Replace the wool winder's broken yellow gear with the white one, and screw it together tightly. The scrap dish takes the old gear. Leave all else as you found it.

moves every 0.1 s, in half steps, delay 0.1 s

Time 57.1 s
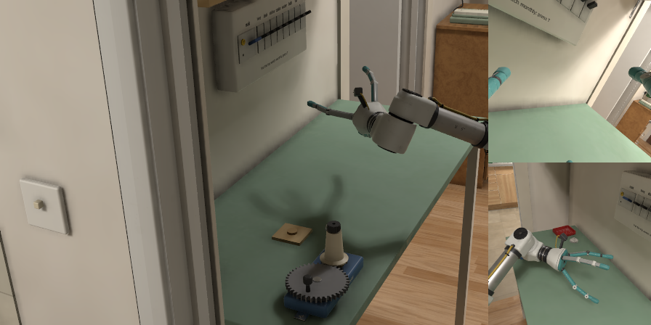C524 R552660690475507597597509524175t500404700i583548700m417548700e661671629

hold
R503488473512486500500t500504500i496498500m504498500
R506480449525472500500t500510500i492495500m508495500
R510470424540458498500t500512500i490494500m510494500
R515466414548450501500t500511500i490495500m510495500
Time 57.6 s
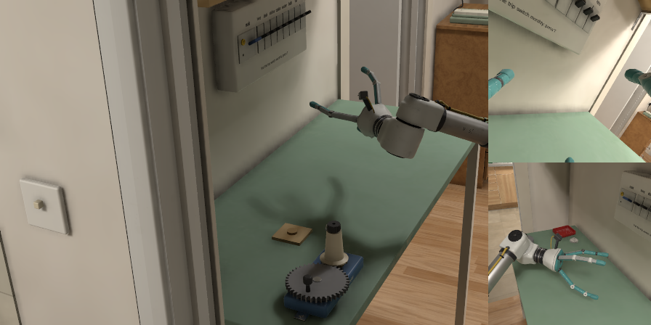C524 R552658685466499594594506534164t500412700i577544700m423544700e665670630

R513464411553444501500t500511500i490495500m510495500e598432590
R511464412553442501500t500511500i491495500m509495500e582422603
R511464416553442501500t500511500i491494500m509494500e563418611
R510466419553442501500t500511500i491494500m509494500e545414615
R508466420555442500500t500511500i490494500m509494500e527412620
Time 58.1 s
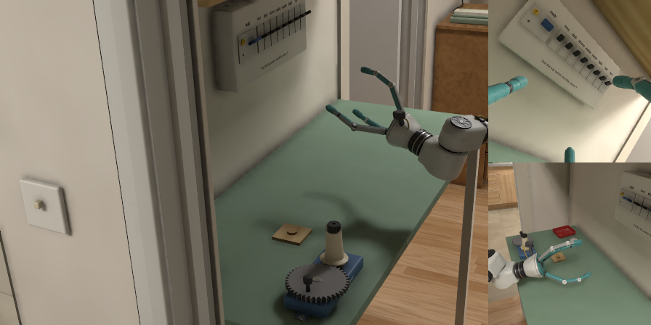C524 R553648665432468566572487568128t500430700i561535700m439535700e685656648

R506466424555442500500t500511500i490495500m510495500e508408623
R504464425555444500500t500511500i490495500m510495500e492404623
R503464423553444501500t500511500i490494500m510495500
R505464422554444502500t500511500i490494500m510494500
R504468420555444504500t500512500i490494500m510494500
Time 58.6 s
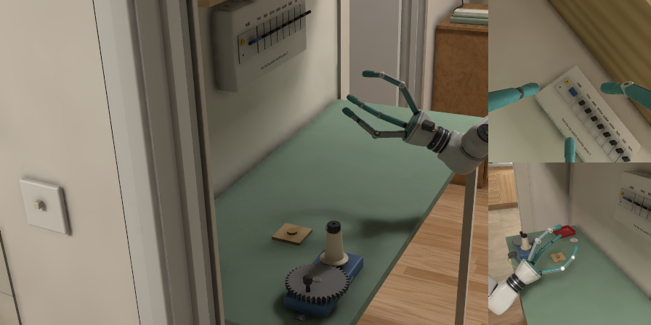C524 R553640645414452516540456580092t500448700i545526700m454527700e687636673

R504474420555444509500t500512500i490494500m510494500
R504480420555446513500t500512500i490494500m510494500
R506488419554446516500t500505500i490494500m510494500
R507492421555448518500t500506500i495497500m505497500
R508498423555448522500i496498500m504497500
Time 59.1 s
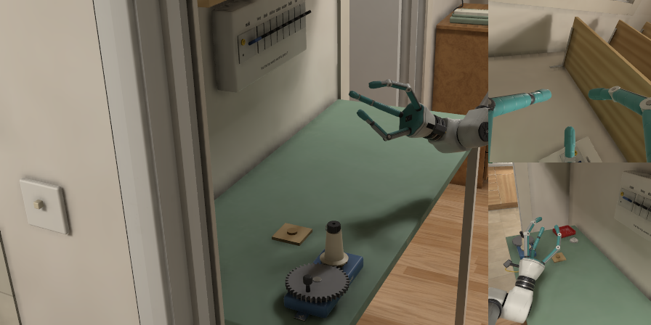C524 R555635625422450461514427567057t500464700i530517700m470518700e673618693

R507502425555450525500t500511498i489494497m511494497
R509508429554450527500t500501500i498499500m502499500
R508510432552450528500t500499500
R509514433551450531500
R509514438551450534500i502501500
